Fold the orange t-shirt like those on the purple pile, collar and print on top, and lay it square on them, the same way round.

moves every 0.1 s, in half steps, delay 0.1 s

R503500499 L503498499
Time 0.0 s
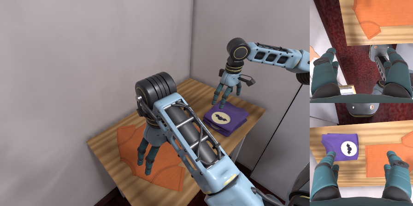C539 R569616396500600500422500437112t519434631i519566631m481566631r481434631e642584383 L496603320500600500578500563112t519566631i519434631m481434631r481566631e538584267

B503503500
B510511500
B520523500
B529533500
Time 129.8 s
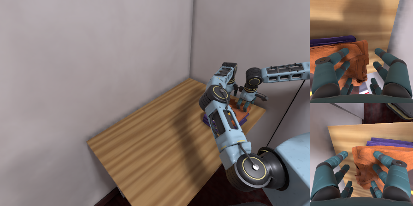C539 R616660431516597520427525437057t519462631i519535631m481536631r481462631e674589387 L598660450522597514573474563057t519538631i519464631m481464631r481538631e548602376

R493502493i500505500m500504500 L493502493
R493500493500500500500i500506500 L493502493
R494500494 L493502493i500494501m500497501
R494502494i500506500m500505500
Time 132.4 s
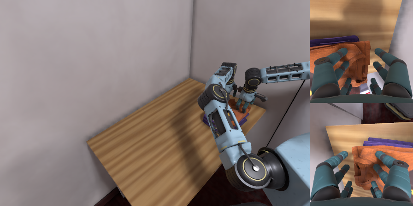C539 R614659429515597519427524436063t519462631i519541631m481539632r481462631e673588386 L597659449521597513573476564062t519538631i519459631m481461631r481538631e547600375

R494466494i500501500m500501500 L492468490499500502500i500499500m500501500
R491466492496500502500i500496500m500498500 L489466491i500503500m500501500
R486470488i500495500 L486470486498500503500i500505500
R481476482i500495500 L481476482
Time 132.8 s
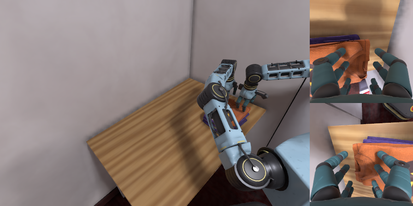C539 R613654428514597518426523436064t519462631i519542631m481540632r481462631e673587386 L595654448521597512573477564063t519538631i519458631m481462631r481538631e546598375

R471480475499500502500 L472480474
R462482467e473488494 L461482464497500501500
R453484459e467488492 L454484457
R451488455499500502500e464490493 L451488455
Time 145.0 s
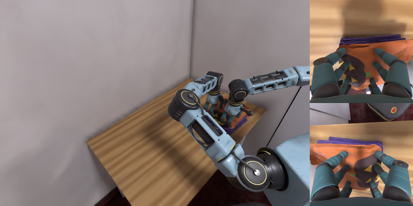C539 R587661406512598515426519436060t519462631i519538631m481539631r481462631e654589384 L571660426517598509574481564063t519538631i519458631m481462631r481538631e517594360

R509500504 L511498505i500503500m500501500
R509500504i500499500 L511498505i500503500
R509500504 L511500505i500503500
R509500504 L508498506i500503500
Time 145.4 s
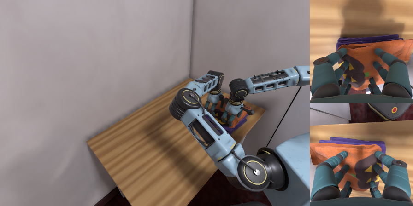C539 R588661407512598515426519436060t519462631i519538632m481539631r481462631e655589384 L572660428517598509574481564061t519538631i519460631m481462632r481538631e519594362

R509500504i500499499m500499500 L508498506
R508500506 L508498506m500501499
R508500506 L509500504i500502500
R508500506 L509500504
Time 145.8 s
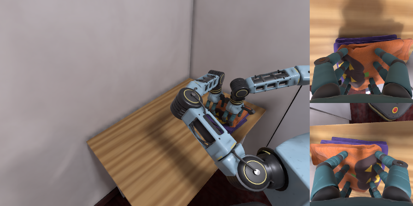C539 R589661408512598515426519436060t519462631i519538631m481538631r481462631e656589384 L573660429517598509574481564059t519538631i519462631m481462631r481538631e520594362

R508500503m500499500 L508500503
R508500503 L508500503
R506500502 L508500503i500501501
R506500502m500498500
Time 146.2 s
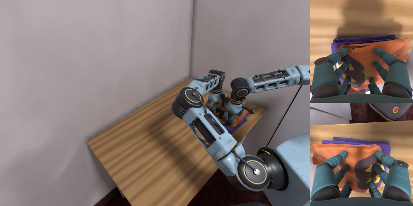C539 R590661409512598515426519436060t519462631i519538631m481538631r481462631e657589385 L574660430517598509574481564059t519538631i519463631m481462631r481538631e521594363

hold
hold
Rm500499500 Li500501500
Lm500500501
hold
Ri500499501
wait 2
Rm500500499 L503500499i500500499
R503498499t500505500i500495500m500495500r500505500 L503498499t500495500i500505500m500505500r500495500
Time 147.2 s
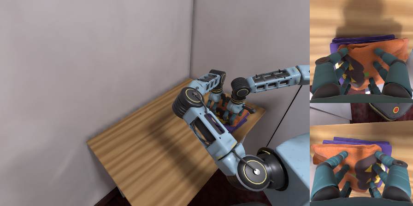C539 R591661409512598515426519436060t519462631i519538632m481537631r481462631e657589385 L574660430517598509574481564059t519538631i519462631m481462632r481538631e521594363

R503492499 L503492499
R503484499502500501500t500505500r500505500 L501484498t500495500i500505500r500495500
R501476498t500505500i500495499m500495500r500505500 L499476497t500495500i500505500m500505500r500495500
R502470497i500495500m500495500r500505500 L499472494499500502500i500505500m500505500r500495500
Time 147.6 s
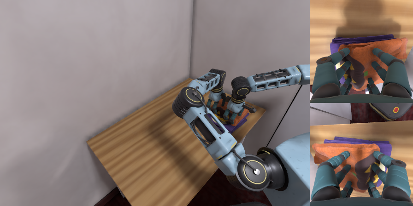C539 R591659409511598516426519436049t519468631i519533631m481533631r481467631e658588384 L574658430517598509574481564049t519532631i519467631m481467632r481533631e521594363

R501468496499500502500t500510498i500484497m500484497r500516497 L497472493t500490498i500515497m500516497r500485497
R501472496t500522493i500466488m500467488r500534488 L496474492t500478493i500533488m500533488r500467488
R498478496t500499500i500501500m500501500r500499500 L493478493t500501500i500499500m500499500r500501500
R496484495499500502500m500511503 L491484492497500501500
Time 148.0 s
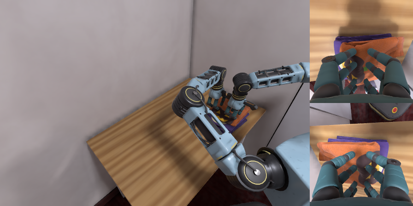C539 R590654409510598515425518436013t519483628i519512626m481511626r481489626e658587384 L573654429516598509574482564013t519517628i519488626m481488627r481512626e520592362

R492490490 L487490487
R488494485499500502500 L485494483
R483496482499500502500 L482496481499500502500
R480498479 L482498481m500499500
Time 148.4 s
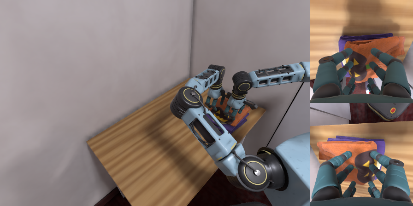C539 R588653407510598515425517436042t519471631i519529631m481528631r481472631e657587383 L571653427516598508574483564041t519529631i519471631m481471631r481528631e518592360

R482498481499500502500 L482498483499500502500
R486500486 L487498487499500502500
L494498491
hold
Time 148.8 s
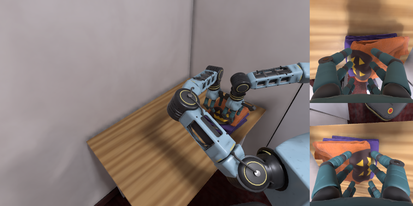C539 R585653405509599514425516436042t519471631i519529631m481529631r481471631e655587383 L568653425515599507575484565042t519529631i519471631m481471631r481528631e516592358

hold
R502498497
Re499496497
hold
hold
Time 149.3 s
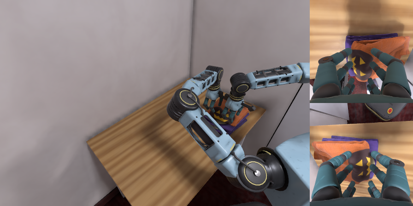C539 R585653404509599514425516436042t519471631i519529631m481529631r481471631e655586383 L568653424515599507575484565042t519529631i519471631m481471631r481528631e516592358

hold
R501504498 L501504498
R501510498 L502508497
R502516497 L501516496
R502522497 L501522496
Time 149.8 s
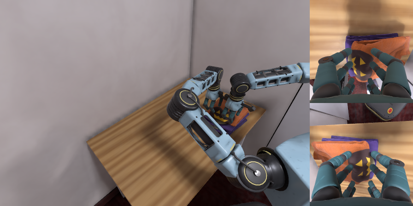C539 R585654404509599514425516436042t519471631i519529631m481529631r481471631e655587383 L568654424515599507575484565042t519529631i519471631m481471631r481528631e516592358

R503526495499500502500 L501526496
R501528496 L502528497e502504504
R501528496 L503528495
R502526494 L503526495
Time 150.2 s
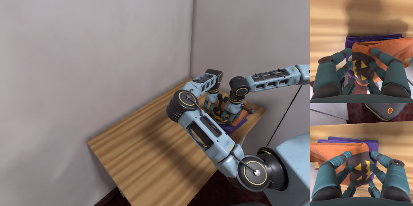C539 R585658404509599513425515436042t519471631i519529631m481529631r481471631e654589384 L568658424515599507575484565042t519529631i519471631m481471631r481528631e515593359

R503522495 L502522494
R502516497 L501516496
R501510498 L502510497
hold
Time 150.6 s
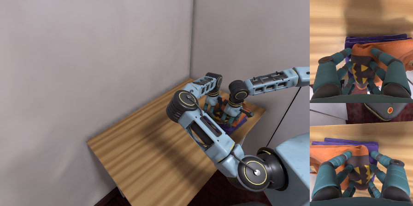C539 R585662403509599513425515436042t519471631i519529631m481529631r481471631e654590384 L568662423515599507575484565042t519529631i519471631m481471631r481528631e515594359

hold
L501500498
Lr500501500
hold
Rt499500501
Lr500501501
R503502499 Lt500500501
L503502499
hold
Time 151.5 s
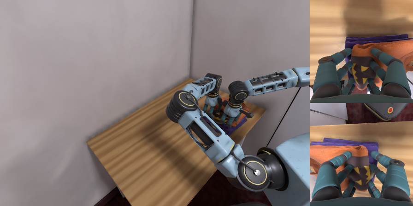C539 R585663403509599513425515436042t518471632i519529631m481529631r481471631e654591385 L568662423515599507575484565042t519529631i519471631m481471631r481529631e515594359

L503502499499500502500
R503502499t501500500r500499501
hold
Rt501501499 Lt500500499
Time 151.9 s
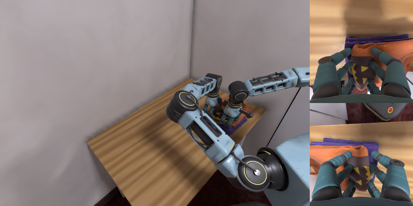C539 R585663403509599513425515436042t519471632i519529631m481529631r481471631e654591385 L568663423515599507575484565042t519529632i519471631m481471631r481529632e515594359

Lr500500499
R503502499
L501502498
hold
R501502498
Rt500500501
Rt500499501r500500499
Rt499500500 Lr500500501
hold
Ri500500501 Lt499500501
hold
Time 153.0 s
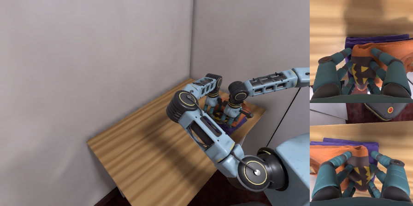C539 R585663404509599513425515436042t518471631i519529632m481529631r481471631e654591385 L568663423515599507575484565042t518529632i519471631m481471631r481529631e515594359

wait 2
R503502499t501503500i500496500m500496500r500503501 Lt500495500i500503500m500504500r500496500
R504502501t501505500i500494500m500495500r500504501 L504500501t501494500i500505500m500505500r500494500
R506502502m500495500r500504500 L506500502t501494500m500505500
R508502503t500505500i500494500m500495500r500505500 L508500503t501494499i500505500m500505500r500494499
R508500503t500505500i500494500m500495500r500505500 L508500503t500493499i500505500m500505500r500494499
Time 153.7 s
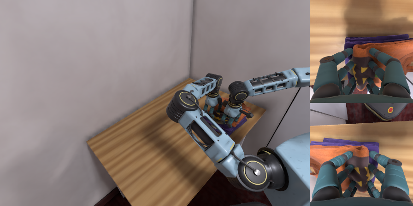C539 R586663404509599514425515436033t519474631i519524632m481524631r481474631e655591385 L568663424515599507575484565033t519524632i519475631m481475631r481525631e516594360

R509500504t500505500i500494500m500495500r500505500 L509502504i500505500m500505500r500494500
R509502504t500505500i500494500m500495500r500505500 L508502506t500495500i500505500m500505500
R509502504t500505500i500494500m500494500r500505500 L508502506t500495500i500505500m500505500r500495500
R509502504t500505500i500493499m500494500r500505500 L509500504t500495500i500505500m500505500r500495500
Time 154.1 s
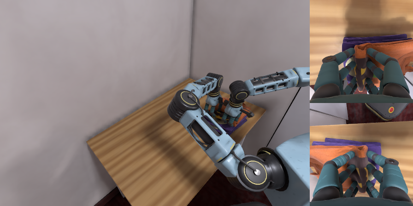C539 R587663405509599514425516436023t519479631i519518632m481519631r481479631e656591385 L570663425515599507575484565023t519519631i519479631m481480631r481520631e517594361

R509502504t500505500i500493499m500494500r500505500 L509502504t500495500i500505500m500505500r500495500
R508502506t500506500i500493499m500494499r500505500 L508502503t500495500i500506500m500506500r500495500
Rt500506500i500493500m500493500r500505500 L506502502t500495500i500506500m500506500r500495500
Rt500506500i500494500m500493500r500506500 L504502501t500494500i500506500m500506500r500495500
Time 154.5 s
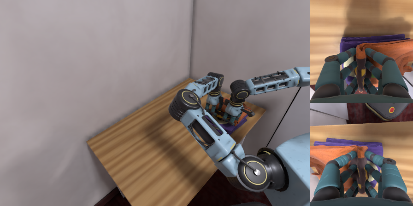C539 R588662406509599514425515435013t519484632i519513631m481514631r481483631e657591385 L571662425515599507575484565014t518514631i519483632m481484632r481515631e518594361

R503502499t500507500i500494500m500494500r500506500 Lt500494499i500507499m500507499r500494499
Rt500502499i500492499m500493499r500506500 L503504499t500498499i500508499m500508499r500494499
Ri500497498m500492498r500507499 Li500506499m500504499r500493499
R503504499i500497498m500491498r500508499 Lt500496499i500506498m500506498r500496499
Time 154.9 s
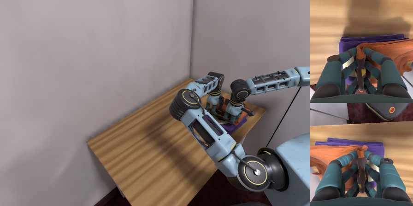C539 R588662406509599514425516436010t519485632i519511633m481510633r481485633e657591385 L571662426515599507575484565010t518513632i519486633m481486633r481513632e518594361

Rt500508497i500489495m500491496r500509496 Lt500490497i500514494m500515494r500487495
R503502499t500514495i500480491m500483491r500518492 L503502499t500485493i500522489m500523488r500479489
Rt500518492i500473486m500475486r500525487 Lt500483492i500525487m500526486r500476487
Rt500518492m500476486r500525487
hold
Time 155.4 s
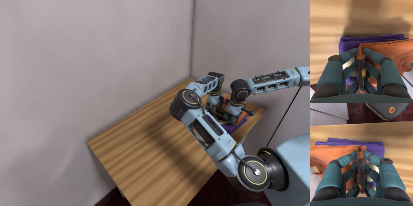C539 R588662406509599514425515436005t518488631i519509632m481508632r481488631e657591385 L571662426515599507575485565006t518510631i519488632m481488631r481511631e518594361

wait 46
R501498496 L499500497
R501494496499500502500 L498494496499500502500
R499490494496498502500 L496490495498500503500
R497486493495498504500 L496486495497500505500
R494484491495500504500 L494484494497500505500
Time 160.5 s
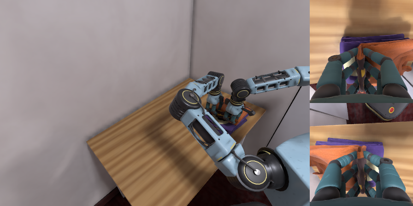C539 R588661406508599513425514435005t518488631i519509632m481508631r481488631e657590385 L570661425514599506575486565006t518510631i519488632m481488631r481511631e518594361

R494484491497500505500 L494484491497500505500
R492488490496500507500 L492486490496500507500
R491492489494500508500 L491492489494500508500
R490496486492500509500 L489494488493500510500
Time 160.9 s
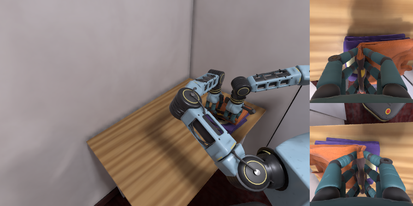C539 R586659404505599510425510435005t518488631i519509632m481508631r481488631e658590386 L569659424511599503575490565006t518510631i519488632m481488631r481511631e519593361

R488496485492500509500 L487496487493500510500
R487496484492500509500 L486498486493500510500
R484496484493500510500 L484498484492500509500
R484498484493500510500 L484498484492500509500
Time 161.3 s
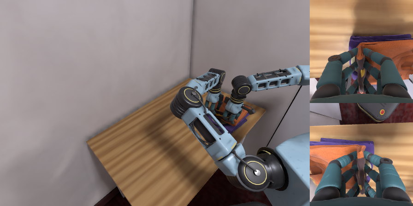C539 R584658402500600505425503434005t518488631i519509632m481508631r481488631e659591386 L566658422505600499576496565006t518510631i519488632m481488631r481510631e519592361

R486500486492500509500t500516493 L484498484492500509500
R487500484493500507500 L484498484493500510500
R487498484493500507500 L486498486494500508500
R487498484496500507500 L487498487496500507500
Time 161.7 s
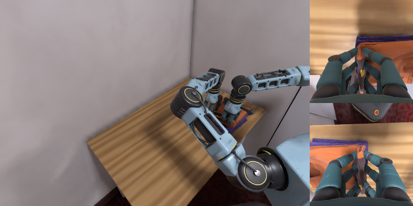C539 R581658400495600501425497434005t518488631i519509632m481508631r481488631e658593387 L563658420500600495576503565005t518509631i519488632m481488631r481510630e519591361

R489498488496500507500 L489498488497500505500
R494500491
L497500493498500503500
hold
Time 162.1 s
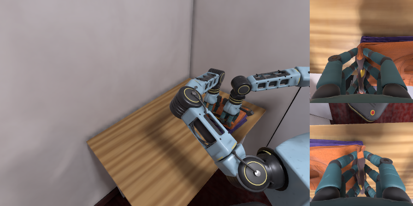C539 R579658398492600499425493434005t518488631i519509632m481508631r481488631e658594387 L561658418498600493575506565005t518509631i519488632m481488631r481510630e519591360

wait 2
L501498498
hold
Rt500513494i500479489m500480489r500520490 Lt500488494i500521489m500521489r500482491
Rt500501498i500496496m500497496r500505496 Lt500501498i500506496m500506496r500497497
R501500498t500486500i500515499m500516499r500488499 Lt500516500i500488499m500487499r500514500
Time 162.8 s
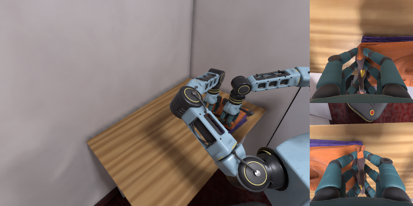C539 R579658398492600498425493434006t518488631i519509631m481509631r481488631e658594387 L561658418497600492575507565006t518510630i519488631m481488631r481511630e519591360

Rt500481501i500522500m500522500r500481500 L501500498t500521501i500481500m500481500r500520501
Rt500481501i500523500m500523500r500480501 Lt500520501i500479500m500480500r500520501
Rt500491500i500513500m500513500r500488500 Lt500510500i500488500m500488500r500512500
Rt500498500i500505500m500505500r500495500 Lt500503500i500496500m500496500r500505500
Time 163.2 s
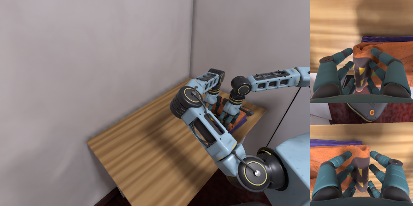C539 R579658398492600498425493434047t518468631i519531631m481531631r481469631e658594387 L561658418497600492575507565047t518532631i519469631m481469631r481531631e519591360

Rr500499500 Lt500499500r500501500
Rm500499500
R503500499i500499500 L503500499
hold
R503502499 L504502498
L504502498
R504502498
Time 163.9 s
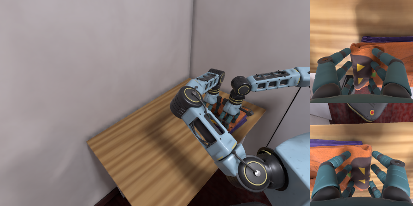C539 R579659398492600498425493434047t518469631i519531631m481531631r481468631e658594387 L561659418497600492575507565046t518531631i519469631m481469631r481531631e519591360

R504502498 L503502499
R503504499
Re497496498 L503502499
R503502499
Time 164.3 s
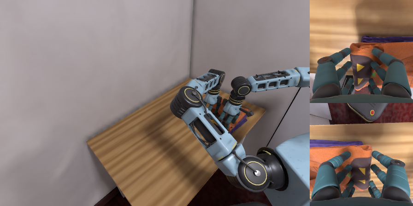C539 R579659398492600498425493434047t518469631i519531631m481531631r481468631e658594387 L562659418497600492575507565046t518531631i519469631m481469631r481531631e519591361

L503500499498500499500
hold
R503502499 L503500499
hold
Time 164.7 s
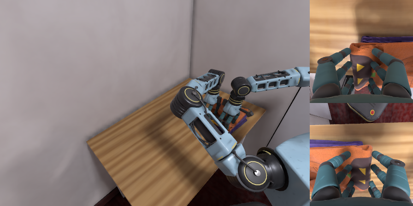C539 R579659398492600498425493434047t518469631i519531631m481531631r481469631e658593387 L562659418498600492575507565046t518531631i519469631m481469631r481531631e519592361

R501500498
hold
hold
hold
R504490498 L502490497
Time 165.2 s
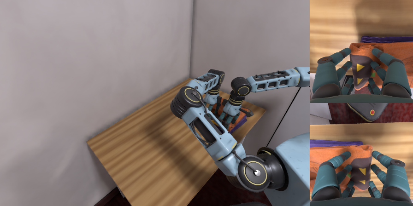C539 R579660398492600498425493434047t518469631i519531631m481531631r481469631e658593387 L562660418498600492575507565046t518531631i519469631m481469631r481531631e519592361

R504482498502502501500 L502482497
R504472498 L502472497502500501500
R502466497 L502468497
R501464498 L502466497e506484494
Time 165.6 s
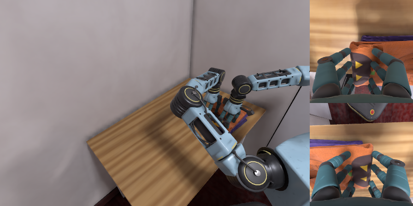C539 R579656398492600499424493435047t518469631i519531631m481531631r481469631e659592387 L562656418497600492575507565046t518531631i519469631m481469631r481531631e519590360

R501466498 L501466498
R504472501501500498500 L504472501501500498500
R511478505 L509478504
R522484515502500497500 L520482513504500498500
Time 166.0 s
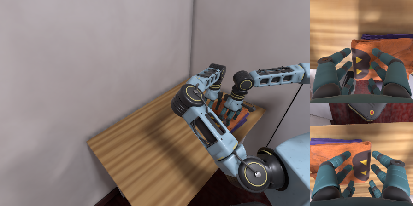C539 R580651398492600500424494435047t518469631i519531631m481531631r481469631e659590386 L562651418498600493576506565046t518531631i519469631m481469631r481531631e520588359

R532486524503500495500 L530484523505500496500
R541488532506500494500 L542488531505500496500
R546492536506500494500e526492501 L544492535504500493500
R546496536506500494500e526492501 L544496535504500493500
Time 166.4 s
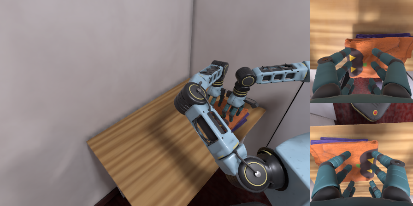C539 R585649403495600502424497435047t518469631i519531631m481531631r481469631e663589386 L568649423500600495576503565046t518531631i519469631m481469631r481531631e525588363

R543500533504498493500 L541500532507498493500
R539502531504498493500 L538504530507498493500
R536506529506496492500 L536506529507496493500
R536508529507498493500 L534506528506498494500
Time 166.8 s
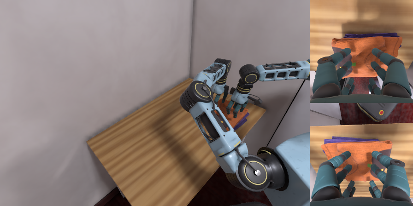C539 R592649409498600505425502434047t518469631i519531631m481531631r481469631e667589387 L574649429504600498575498566046t518531631i519469631m481469631r481531631e529590366

R535510526507498493500 L532510524506496494500
R532512524506498494500 L530510523506498494500
R529512522505498496500 L529512522506498494500
R524512521503498495500 L525512520506498494500
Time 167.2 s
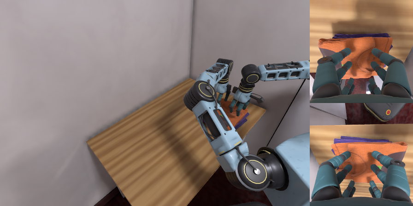C539 R598651414502600508426507433047t518469631i519531631m481531631r481469631e670589387 L580651433508600501574494567046t518531631i519469631m481469631r481531631e533592369

R524512518503498495500 L521512519
R520512516503498495500 L519512515505498496500
R517510511e503500499 L515510513
R510506507 L510506507
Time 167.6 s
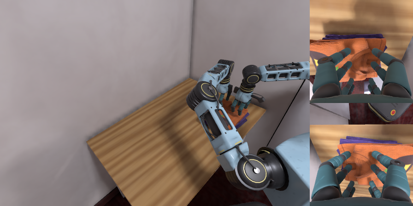C539 R601654417504599510427510432047t518469631i519531631m481531631r481469631e671590388 L583654437510599504573490568046t518531631i519469631m481469631r481531631e535594371

R505502503 L506502502501500498500
hold
hold
hold
R501502498 L499502497
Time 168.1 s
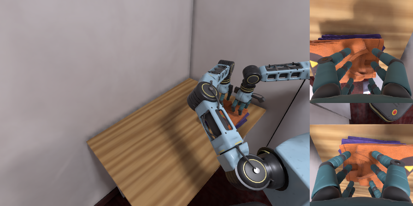C539 R602654418504599510427510432047t518469631i519531631m481531631r481469631e671590387 L584654437511599504573489568046t518531631i519469631m481469631r481531631e536595371

R501504498503500499500 L501504498e504498501
R503508499 L501508498
R502510501501498498500 L503510499501498498500
R503514502 L502512501
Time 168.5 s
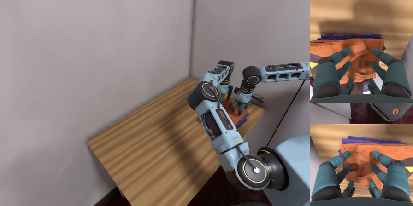C539 R602655418505599511427511432047t518469631i519531631m481531631r481469631e671590387 L584655437511599504573489568046t518531631i519469631m481469631r481531631e536594371

R503514502501498498500 L501514503
R503516502 L501516503
R503514502 L502516501
R503514502 L503514499
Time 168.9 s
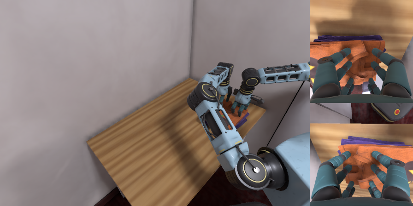C539 R602658419505599511428512432047t518469631i519531631m481531631r481469631e671591388 L584658438511599505572489568046t518531631i519469631m481469631r481531631e536596371

R503512502501498498500 L502512501501498498500
R503510502 L502510501
R502508501 L502508501
hold
